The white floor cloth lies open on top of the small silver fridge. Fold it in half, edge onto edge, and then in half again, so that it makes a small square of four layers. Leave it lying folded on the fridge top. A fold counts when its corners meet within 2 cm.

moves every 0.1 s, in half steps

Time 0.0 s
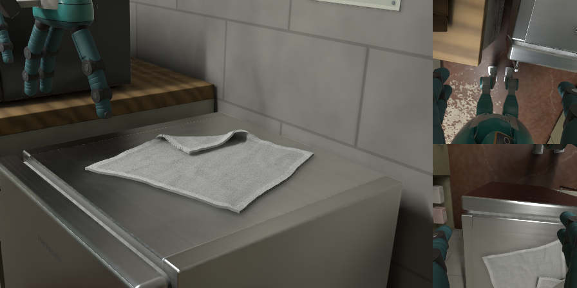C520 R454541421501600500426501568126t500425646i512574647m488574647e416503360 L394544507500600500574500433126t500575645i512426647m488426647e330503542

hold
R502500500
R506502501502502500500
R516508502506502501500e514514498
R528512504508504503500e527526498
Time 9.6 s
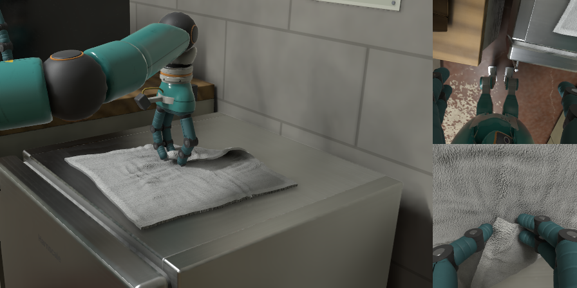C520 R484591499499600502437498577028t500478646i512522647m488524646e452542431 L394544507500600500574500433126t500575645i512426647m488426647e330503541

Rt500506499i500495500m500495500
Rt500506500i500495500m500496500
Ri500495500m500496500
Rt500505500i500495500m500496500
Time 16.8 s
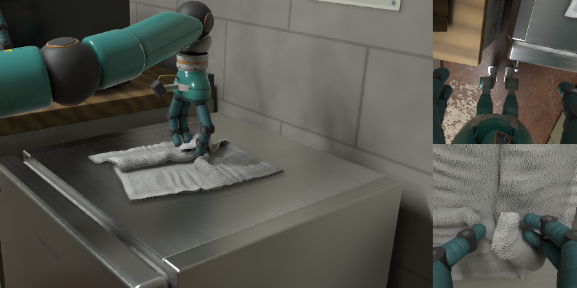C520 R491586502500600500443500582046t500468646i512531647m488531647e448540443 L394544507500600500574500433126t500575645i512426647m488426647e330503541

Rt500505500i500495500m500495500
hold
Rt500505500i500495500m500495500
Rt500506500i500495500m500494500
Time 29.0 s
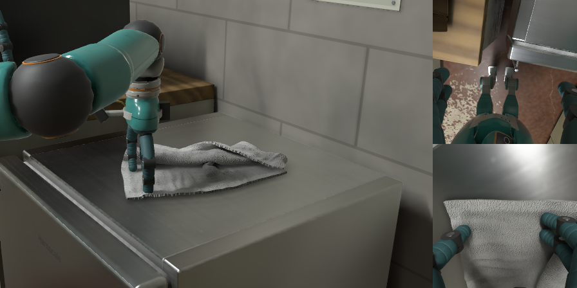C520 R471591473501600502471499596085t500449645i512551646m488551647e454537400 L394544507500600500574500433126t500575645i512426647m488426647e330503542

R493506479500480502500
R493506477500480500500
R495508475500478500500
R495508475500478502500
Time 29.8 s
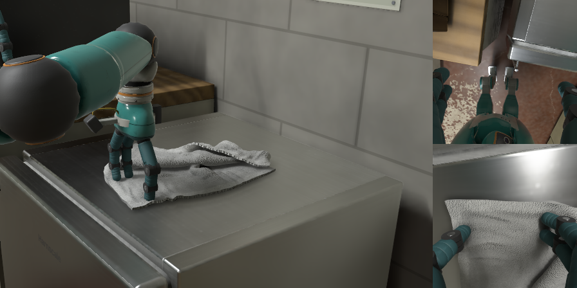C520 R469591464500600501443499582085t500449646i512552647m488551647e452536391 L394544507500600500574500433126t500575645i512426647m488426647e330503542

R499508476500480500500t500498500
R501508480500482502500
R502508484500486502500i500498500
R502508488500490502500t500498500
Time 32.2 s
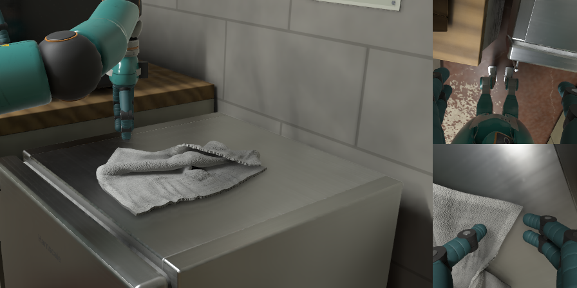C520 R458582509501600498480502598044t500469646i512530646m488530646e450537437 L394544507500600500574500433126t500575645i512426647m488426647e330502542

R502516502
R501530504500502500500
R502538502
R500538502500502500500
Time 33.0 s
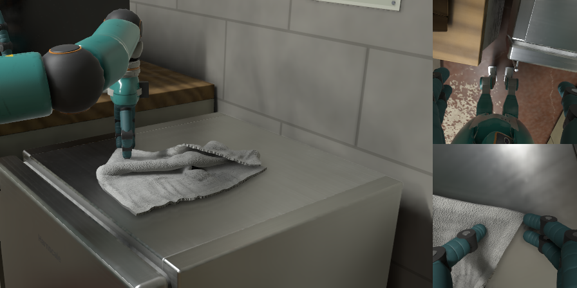C520 R459592509501600498482502598044t500469645i512530646m488530646e450541437 L394544507500600500574500433126t500575645i512426647m488426647e330502542

hold
Rt500504500i500496500m500496500
Rt500505500i500495500
Rm500495500
Rt500505500i500495500m500496500
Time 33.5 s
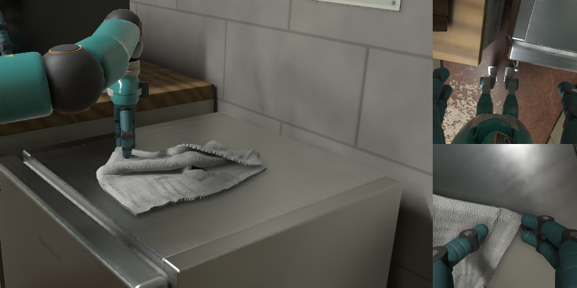C520 R459592509501600498482502598038t500471645i512526646m488527646e450541437 L394544507500600500574500433126t500575645i512426647m488426647e330502542

Rt500505500i500495500m500496500
Rm500496500
R500506502502500502500t500505500i500495500m500496500
Ri500496500m500496500
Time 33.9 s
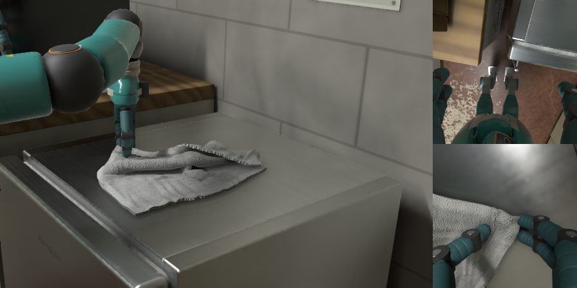C520 R459592509501600498482502598031t500474645i512522646m488523646e450541437 L394544507500600500574500433126t500575645i512426647m488426647e330502542

Rt500504500i500496500m500496500
Rt500504500i500496500m500496500
Rt500504500i500496500m500496500
Rt500504500i500496500m500496500
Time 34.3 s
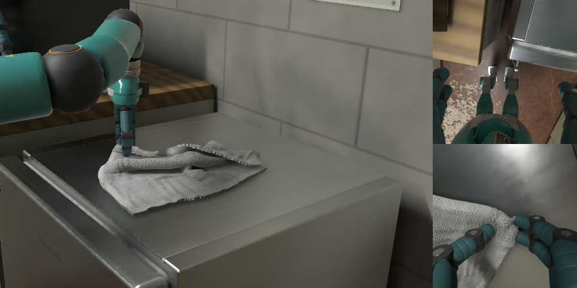C520 R459592509501600498482502598021t500479645i512517646m488518646e450541437 L394544507500600500574500433126t500575645i512426647m488426647e330502542

Rt500504500i500496500m500496500
Rt500504500i500495500m500496500
Rm500496500
Rt500503500i500495500m500496500
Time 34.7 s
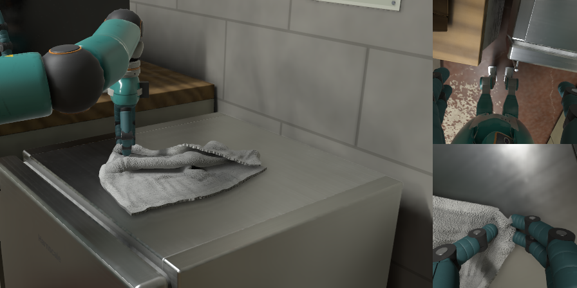C520 R459592509500600498482502598013t500483645i512512646m488513646e450541437 L394544507500600500574500433126t500575645i512426647m488426647e330502542

Rt500503501i500495500m500496500
Rt500503501i500495500m500496500
Rt500503501i500495500m500495500
Rt500502500i500495500m500495500
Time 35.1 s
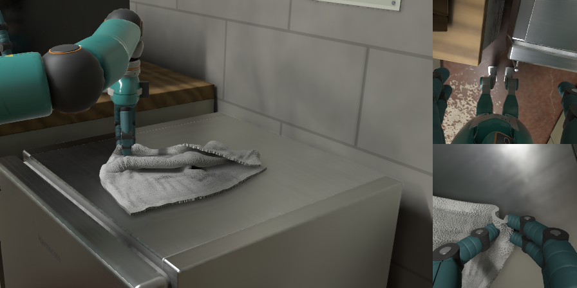C520 R459592509501600498482502598007t500485645i512507647m488510647e450541437 L394544507500600500574500433126t500575645i512426647m488426647e330502542

Rt500499500i500495500m500495500
Ri500494500m500494500
Rm500493499
Rm500493499
Rt500512496i500490495m500489495
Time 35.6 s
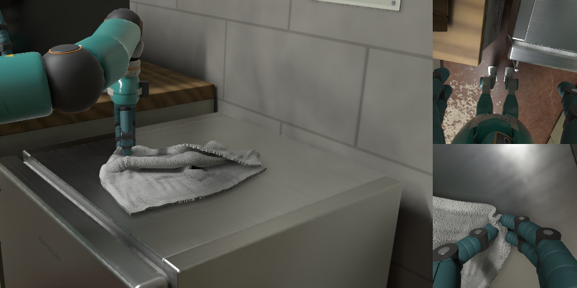C520 R459591510500600499482501598004t500483645i512502648m488506648e450541437 L394544507500600500574500433126t500575645i512426647m488426647e330502542

Rt500524489i500482489m500481489
Rt500532482i500476484m500477485
Rt500530483
Ri500476485
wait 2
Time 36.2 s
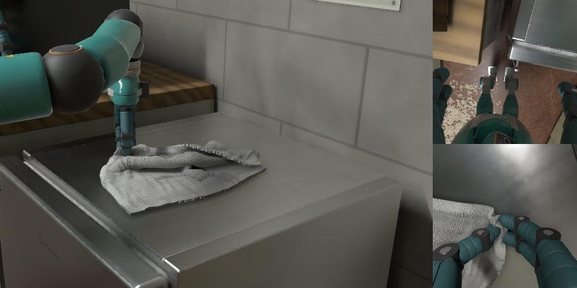C520 R459592509500600499482501598000t500486644i512501647m488502646e450541437 L394544507500600500574500433126t500575645i512426647m488426647e330502542

R503490496
R503472490500500500500
R502450484
R504436474500498500500
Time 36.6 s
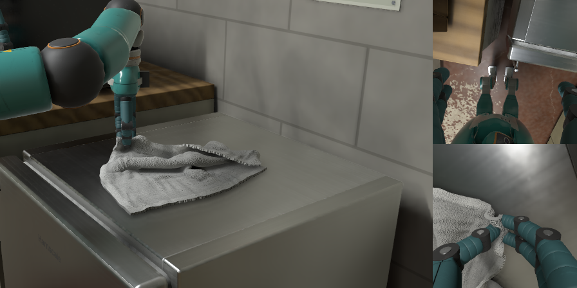C520 R459584507501600499481501598000t500486644i512501647m488502646e451539435 L394544507500600500574500433126t500575645i512426647m488426647e330502542

R507430461500494500500
R511428449500494500500
R513436435500494500500e504456438
R514450425500494500500e504458428
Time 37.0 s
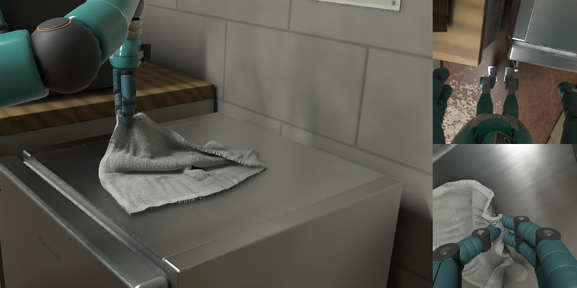C520 R461570494501600499477501597000t500486644i512501647m488502646e452531425 L394545508500600500574500433126t500575645i512426647m488426647e330503542

R514474415500492502500e505478418
R516496409500492502500
R516518411500494500500
R515532417500494500500
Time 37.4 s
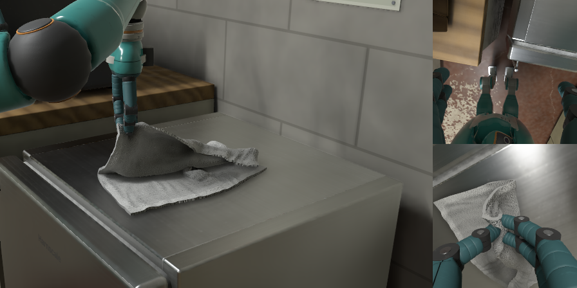C520 R465570475501600500472500596000t500487644i512501647m488502646e453529406 L394544507500600500574500433126t500575645i512426647m488426647e330503542

R512542429500494502500
R510544443500494502500
R508542457
R507538465500496500500
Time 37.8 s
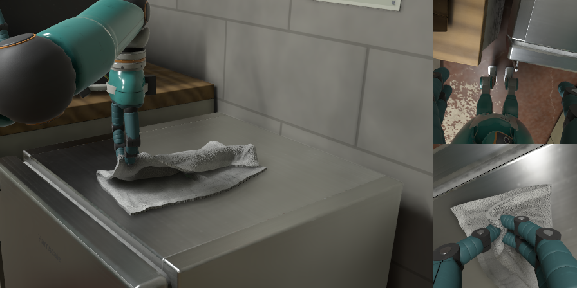C520 R467579463500600500468500595000t500487644i512501647m488502646e451531392 L394544507500600500574500433126t500575645i512426647m488426647e330503542

R506532473
R505526480500498500500
R501514490
hold
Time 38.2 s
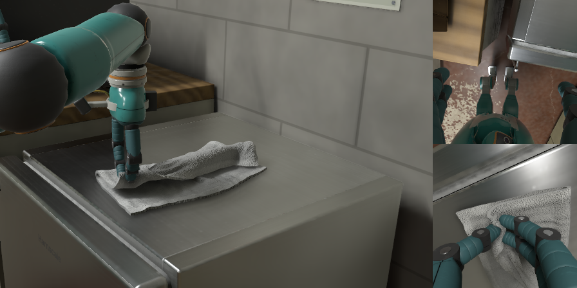C520 R467584460500600500467500594000t500487644i512501647m488502646e450532388 L394544507500600500574500433126t500575645i512426647m488426647e330503542

hold
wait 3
R500502498487494494500
R499504496471488488500
R499504496468486485500
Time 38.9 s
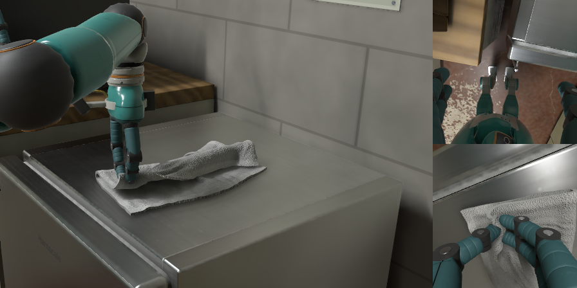C520 R467584459505599490463511592000t500487644i512501647m488502646e452532392 L394544507500600500574500433126t500575645i512426647m488426647e330503541

R501504494471486488500
R501502494483492494500m500479487
hold
hold
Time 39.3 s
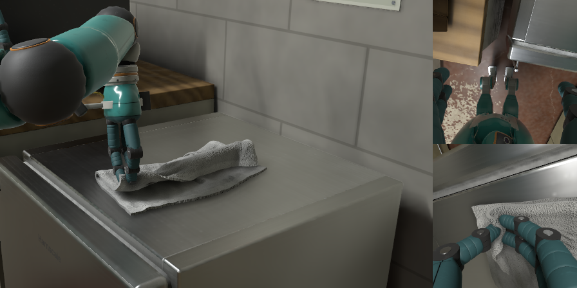C520 R467585458511597477459526587000t500486644i512501647m488501646e453533398 L394544507500600500574500433126t500575645i512426647m488426647e330503541

hold
Rt500526486i500480488m500483489
Rt500512494i500496495m500498496
Rt500496500i500515499m500515500
Rt500489501i500521500m500520501
Rt500486502i500522500m500521501
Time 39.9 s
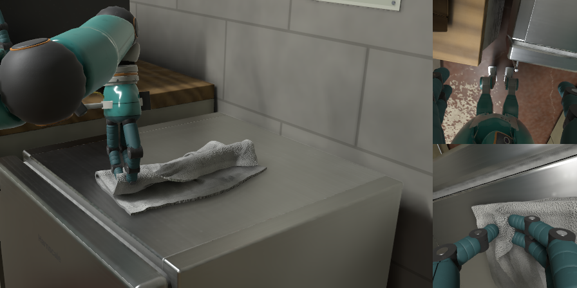C520 R467585458511597477459525587011t500484644i512511645m488512645e453533398 L394544507500600500574500433126t500575645i512426647m488426647e330503542

Rt500490502i500513501m500513501
Rt500497501i500505501m500505501
Rm500500501
Rt500501500i500499500
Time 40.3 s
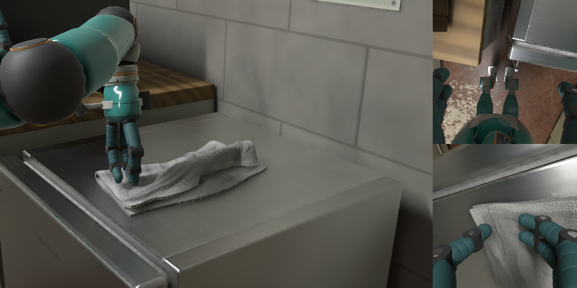C520 R467585458511597477459525587032t500475646i512524647m488524647e453533398 L394544507500600500574500433126t500575645i512426647m488426647e330503542

Rm500499500
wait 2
R507480507500498500500t500492500i500508500m500508500
R522458517504494501500t500488500i500512500m500512500
R545452536509486505500e500486526
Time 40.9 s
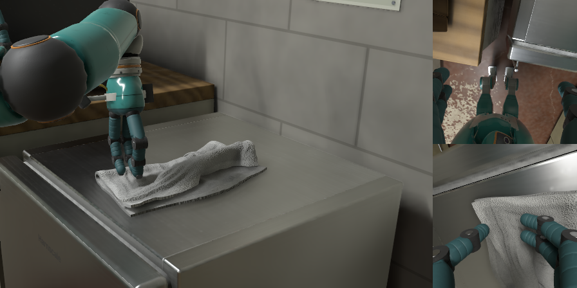C520 R469580460511597479457524587042t500470646i512529647m488529647e453532399 L394544507500600500574500433126t500575645i512426647m488426647e330503542

R570460552513478508500e502490543
R580472563515474508500e503498555
R584484566515474506500
R584490566517476506500
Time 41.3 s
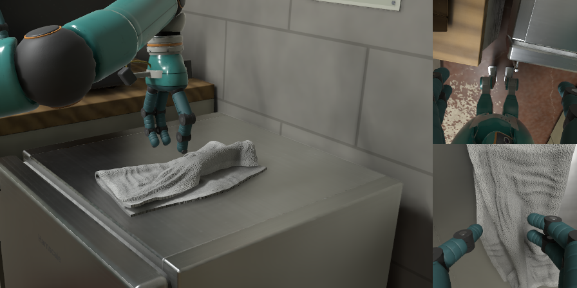C520 R483574471508599489443513581054t500464646i512535646m488535647e453531411 L394545507500600500574500433126t500575645i512426647m488426647e330503542

R582496562515476506500
R568500550514480504500
R549500539510486503500
R527500522506492501500
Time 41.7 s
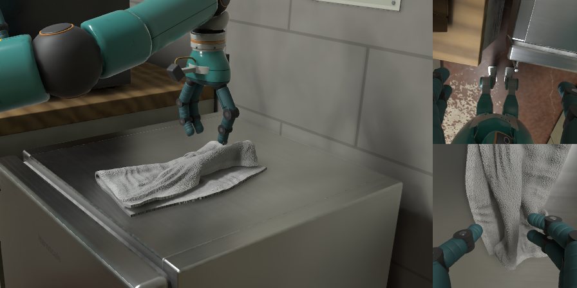C520 R500573483502600501430501571054t500464646i512535646m488535647e452532428 L394544507500600500574500433126t500575645i512426647m488426647e330503541

hold
hold
hold
R505510509502500498500t500501500m500499500
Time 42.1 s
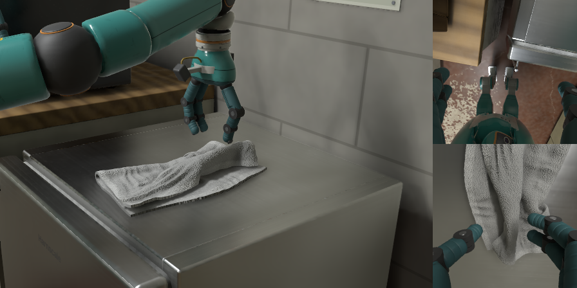C520 R501573484503600502429500570054t500464646i512535646m488535647e451533429 L394544507500600500574500433126t500575645i512426647m488426647e330503542

R510520517504498499500t500509498i500494499m500493498
R513530522504498499500t500504500i500497500m500496500
R513536522506496499500t500508498i500493499m500493499
R510538517508496499500t500517495i500486497m500486497
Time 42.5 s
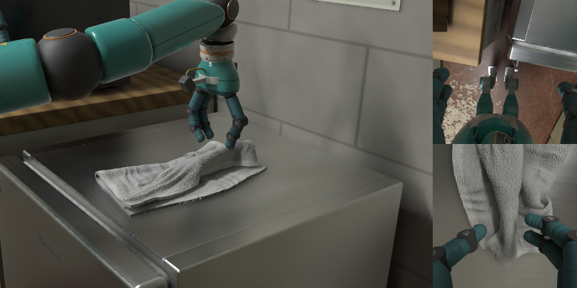C520 R504579489504600506427499569044t500470645i512531646m488530646e451536432 L394544507500600500574500433126t500575645i512426647m488426647e330503542

R507536511508498499500t500499500i500499500m500500501
R503530506504498499500t500494502i500503501m500504501
R502522502504498499500
R500512500
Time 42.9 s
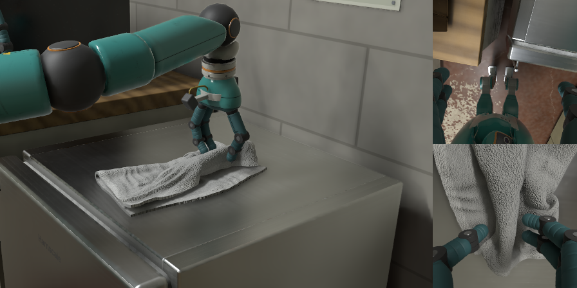C520 R505586491505599510426497567042t500470645i512529646m488529647e452539430 L394544507500600500574500433126t500575645i512426647m488426647e330503542

hold
hold
hold
Rt500505500i500496500m500495500
hold
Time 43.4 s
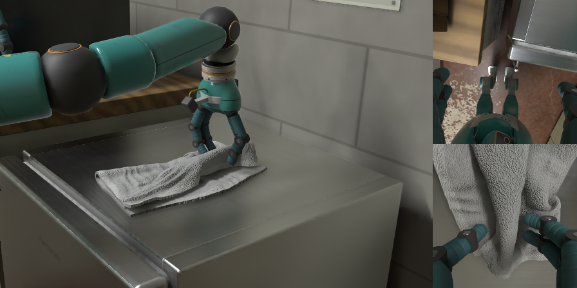C520 R505586490505599511426496567043t500469646i512530646m488530647e452539430 L394544507500600500574500433126t500575645i512426647m488426647e330503542

Rt500505500i500496500m500495500
Rt500505500i500496500m500495500
Rt500505500i500496500m500495500
Rt500505500i500496500m500495500
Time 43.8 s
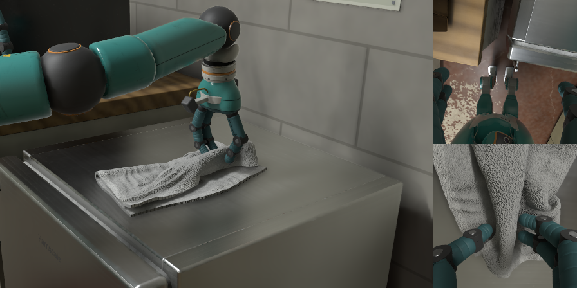C520 R505586490505599511426496567029t500477645i512524646m488523647e452539430 L394544507500600500574500433126t500575645i512426647m488426647e330503542

Rt500505500i500496500m500495500
Rt500505500i500496500m500495500
Rt500505500i500496500m500495500
Rt500505500i500496500m500495500
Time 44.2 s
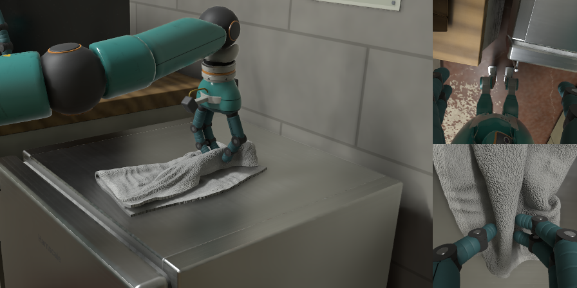C520 R505586490505599511426496567019t500483645i512519646m488517647e452539430 L394544507500600500574500433126t500575645i512426647m488426647e330503542

Rt500505500i500496500m500495500
Rt500505500i500496500m500495500
Rt500505500i500496500m500495500
Rt500505500i500496500m500495500
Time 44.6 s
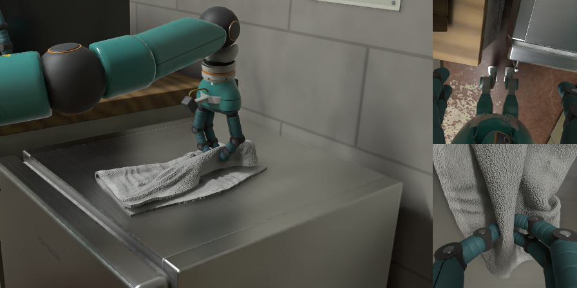C520 R505586490505599511426496567008t500489645i512515646m488512647e452539430 L394544507500600500574500433126t500575645i512426647m488426647e330503542

Rt500505500i500496500m500495500
Rt500505500i500496500m500495500
Rt500505500i500496501m500494500
Rt500506499i500496500m500493499
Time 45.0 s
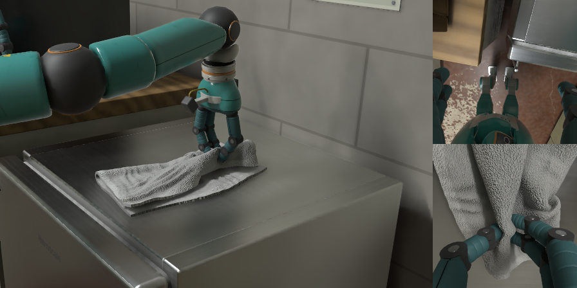C520 R505586490505599511426496567002t500491647i512512647m488509648e452539430 L394544507500600500574500433126t500575645i512426647m488426647e330503542

Rt500502499i500494500m500492499
Ri500493499m500496498
Ri500493499
Ri500493499
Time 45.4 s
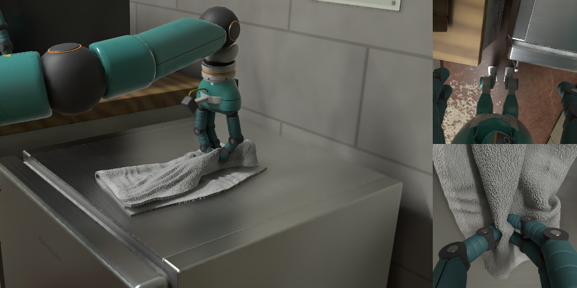C520 R505586490505599511426496567002t500489647i512509648m488508648e452539430 L394544507500600500574500433126t500575645i512426647m488426647e330503542

Ri500493499
Ri500492499m500497499
Rt500510496i500493497m500492497
Rt500522489i500484491m500483492
Rt500532481i500476486m500475487
Rt500534478i500474484m500474485
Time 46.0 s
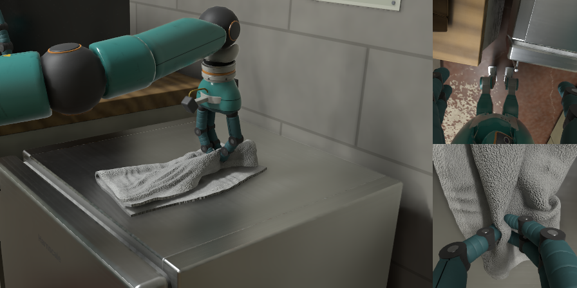C520 R505586490505599511426496567000t500490647i512506648m488507647e452539430 L394544507500600500574500433126t500575645i512426647m488426647e330503542

hold
Rt500532479i500475485
Rm500475486
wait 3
R502498500
R502494500
R500494500498500498500
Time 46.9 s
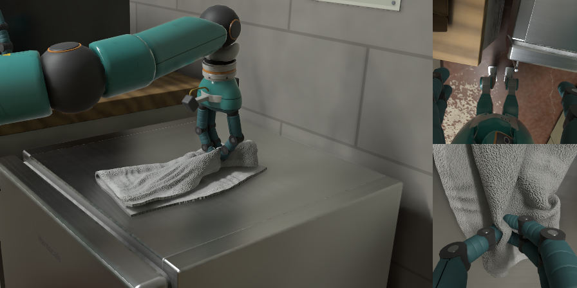C520 R505585491505599511426496567000t500491646i512506647m488506647e452539430 L394544507500600500574500433126t500575645i512426647m488426647e330503542

R498492502487500490500
R498492502478502481500
R497492504473502476500
R498492502471502474500
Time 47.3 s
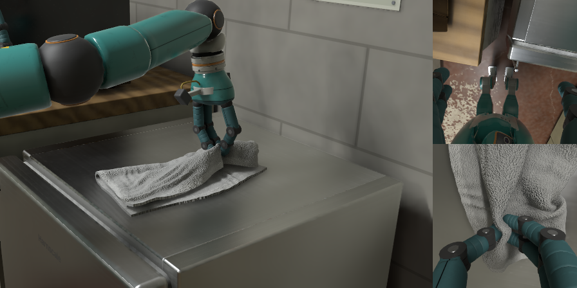C520 R505584491519598494428518567000t500491646i512505647m488506647e451537433 L394544507500600500574500433126t500575645i512426647m488426647e330503542

R497494504472502472500
R500494502472502472500
R500496500469502474500
R502496498469502474500
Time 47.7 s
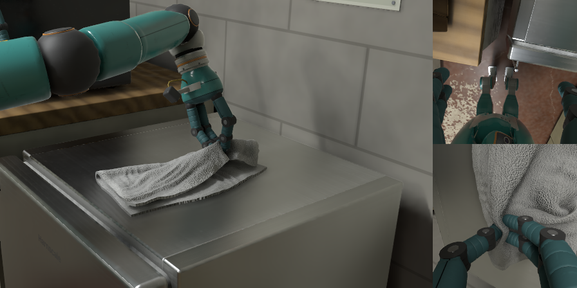C520 R505582490538588473435546561000t500491646i512505647m488506647e449536440 L394544507500600500574500433126t500575645i512426647m488426647e330503542

R504500499471502474500
R502504498471502474500
R502508498473502474500
R502508498475502476500i500476486
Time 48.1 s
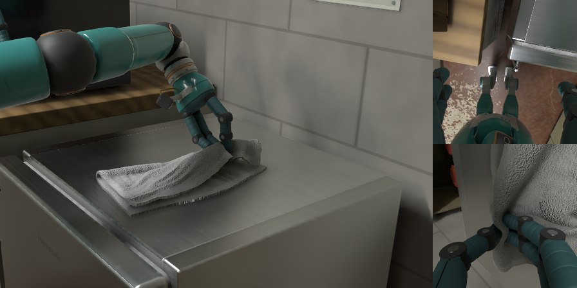C520 R506583489553572455448569550000t500491646i512505646m488505646e446537447 L394544507500600500574500433126t500575645i512426647m488426647e330503541

R502508498479502479500
R502506500480502483500
R500506500485500488500
R500504500489500490500
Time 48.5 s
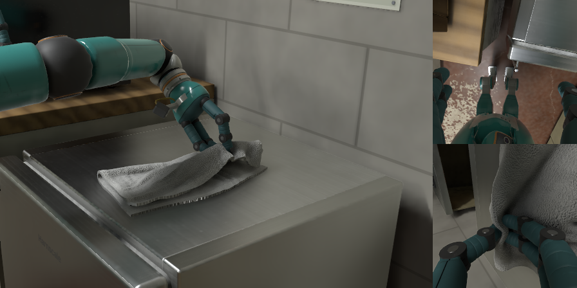C520 R507583489560559446456581540000t500491646i512505646m488505646e443541452 L394544507500600500574500433126t500575645i512426647m488426647e330503541

hold
R500502500
hold
R500500500
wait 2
R493504505505500505500
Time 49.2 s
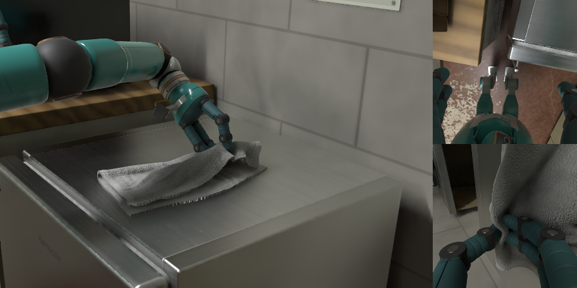C520 R507584489560558445458582539000t500491646i512505646m488505646e443541453 L394544507500600500574500433126t500575645i512426647m488426647e330503542

R488510511511500512500
R486510512512500514500
R488508511511500512500
R493504507507500507500
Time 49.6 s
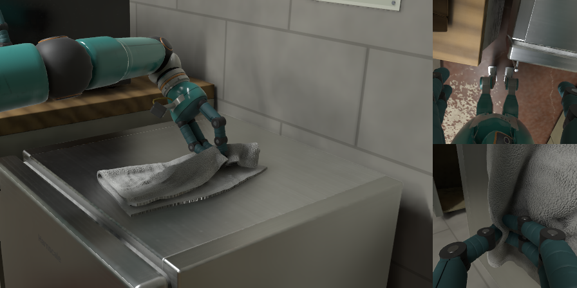C520 R504586492555567450451574545000t500491646i512505646m488505646e443541452 L394544507500600500574500433126t500575645i512426647m488426647e330503542

R498502502
hold
hold
R503496496i500477487m500476487
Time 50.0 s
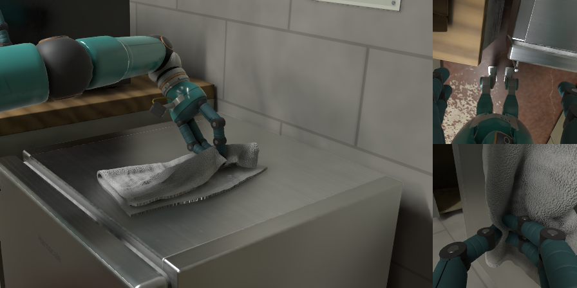C520 R504586492554568451450573546000t500491646i512505646m488505646e443541452 L394544507500600500574500433126t500575645i512426647m488426647e330503542

R505494495t500522486i500486491m500485491
R505494497t500502496i500503498m500503498
Rt500488499i500516500m500515500
Rt500485500i500518501m500517501
